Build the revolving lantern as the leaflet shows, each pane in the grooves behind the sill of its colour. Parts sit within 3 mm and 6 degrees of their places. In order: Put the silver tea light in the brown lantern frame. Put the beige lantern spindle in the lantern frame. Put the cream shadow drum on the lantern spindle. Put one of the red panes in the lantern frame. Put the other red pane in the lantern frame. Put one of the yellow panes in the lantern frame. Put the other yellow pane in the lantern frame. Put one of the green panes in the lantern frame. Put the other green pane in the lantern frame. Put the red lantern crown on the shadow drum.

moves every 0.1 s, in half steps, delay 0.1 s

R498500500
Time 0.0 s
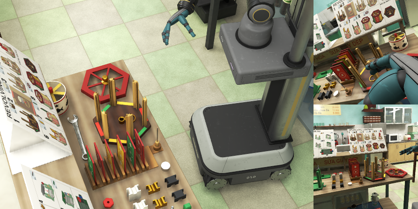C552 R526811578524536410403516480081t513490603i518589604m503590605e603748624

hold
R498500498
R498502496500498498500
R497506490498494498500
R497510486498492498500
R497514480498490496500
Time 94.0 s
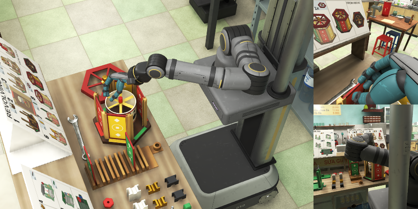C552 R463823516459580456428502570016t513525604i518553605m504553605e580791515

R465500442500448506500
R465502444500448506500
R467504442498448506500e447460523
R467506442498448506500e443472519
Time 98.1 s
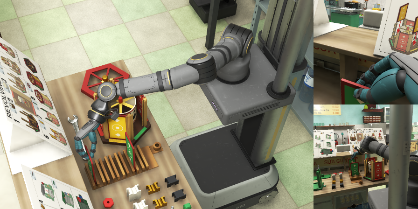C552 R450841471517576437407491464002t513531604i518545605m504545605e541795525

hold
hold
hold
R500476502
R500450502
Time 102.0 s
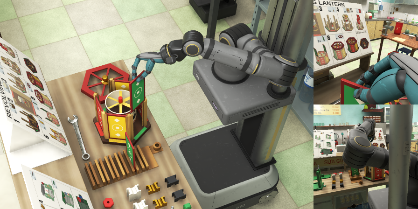C552 R488798517455576454421490561001t513530605i518545605m504544606e605793521

hold
hold
hold
hold
R498504502
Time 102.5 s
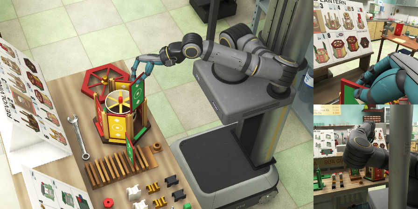C552 R488800517455577454421489560001t513530605i518545605m504544606e605793521

R498508502
R498512502
R498514502
hold
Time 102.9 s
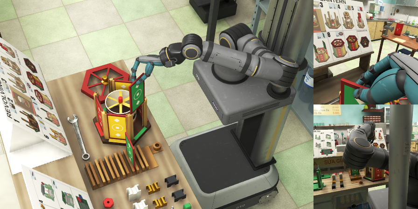C552 R488801517455577454421489560001t513530605i518545605m504544606e605793521

R498506502
hold
hold
hold
R498518502
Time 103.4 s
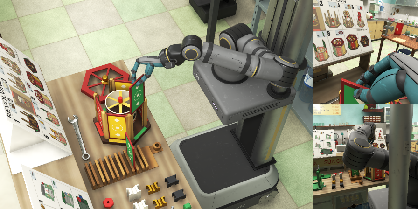C552 R488802517455577454421489560001t513530605i518545605m504544606e606794521

R498540502
R498566502
R498584502500500502500e514526501
R498596502t501507498i499497499e514526501
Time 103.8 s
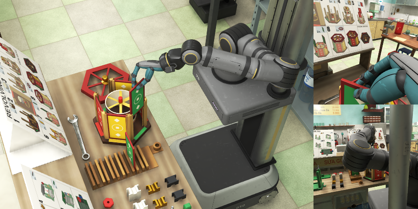C552 R488810517455577454421489560001t513530605i518545605m504544606e607796522

R498600502e512530499
R498602502e510524499
R498602504e506524498
R498592504e502518498
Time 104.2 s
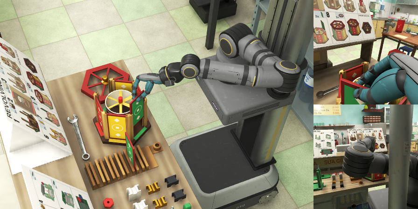C552 R488826517454577455421488560001t513530605i518545606m504544606e609800521

R498576504e500518496
R498556502
R498538502
hold
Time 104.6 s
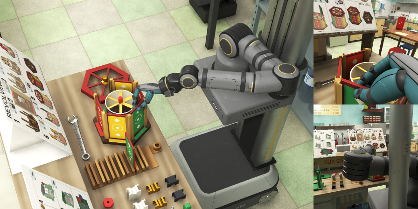C552 R488837517454577455421488560001t513530605i518545606m504544606e609803521

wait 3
Rt500505498i500498499m500497498
Rt500502500i500499500m500499500
Rt500499500i500501500m500501500
Rt500499500i500501500m500502500
Rt500498500i500502500m500502500
Rt500497500i500503500m500503500
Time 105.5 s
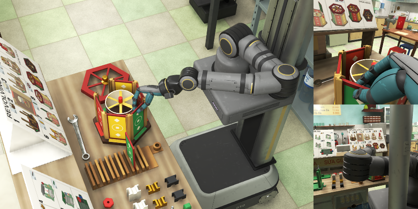C552 R488838517455577455421488560004t513529605i518546606m504545606e609803521

Rt500494500i500507500m500507500
Rt500496500m500508500
Rt500499500m500506499
hold
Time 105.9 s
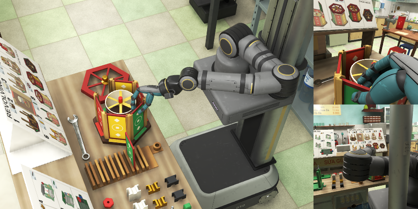C552 R488838517455577455421488560016t513524605i518552606m504553606e609803521

hold
hold
R504480508
R511460511500496498500
R508448508500484498500
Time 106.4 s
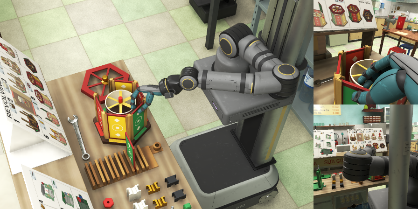C552 R488836517455577454420488559015t513525605i518553606m504554605e610802521

R502448500500470498500
R489458485500458498500
R480466473498452500500
R476474461498448500500
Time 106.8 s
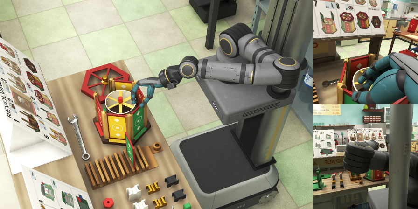C552 R489829516463577448412490547015t513525605i518553606m504554605e608796522

R473480455498446500500
R473488449498446500500
R471496450498446500500e423484480
R473502447498448500500
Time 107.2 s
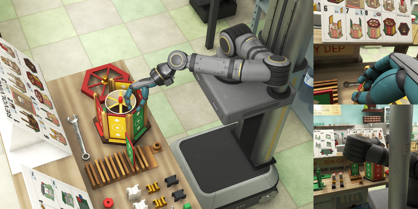C552 R485827508482577439402490516015t513525605i518553606m504554605e596790519

R475508447498448500500
R479514447498448498500
R481520449498448498500
R485526451498448498500
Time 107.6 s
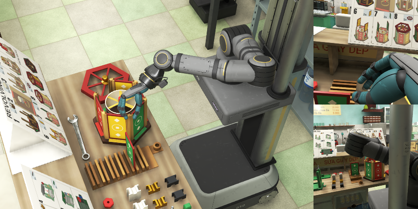C552 R482828499500577436401491488015t513525605i518553606m504554605e583788517

R489532455498452498500
R496538458498462500500e446516493
R500538462498474500500
R503528474500486500500
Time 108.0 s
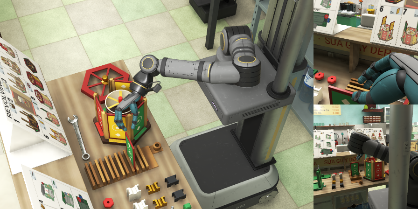C552 R482834492515576437406491466015t513525605i518553606m504554605e574789516

hold
R500506496
hold
hold
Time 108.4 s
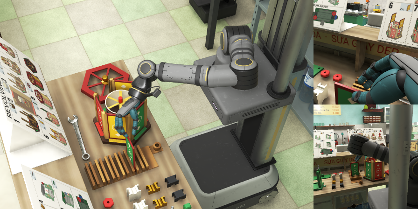C552 R482836490517576438407491464015t513525605i518553606m504554605e573790516

hold
R502510492
R503522484
R505530476
R505530476
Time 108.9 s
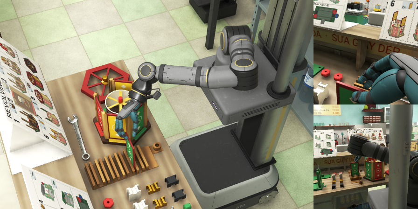C552 R483838487517576438407491464015t513525605i518553606m504554605e574791515

R503522482
hold
hold
Rt500504500i500496500m500497500
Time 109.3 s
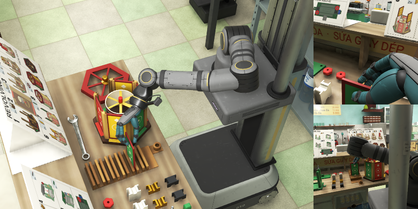C552 R483841485517576438407491464015t513525605i518553606m504554605e574792515

Rt500506500i500494500m500495500
Rt500506500i500494500m500495500
Rt500506500i500493500m500495500
Rt500506500i500493500m500495500
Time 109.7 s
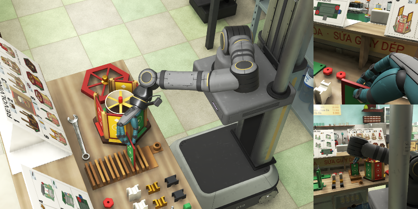C552 R483841485517576438407491464004t513531605i518547606m504548605e574793515

Rt500503500i500496500m500495500
Rt500500499i500498499m500495500
Rt500507497i499494498m500499499
Rt500510497i499494498
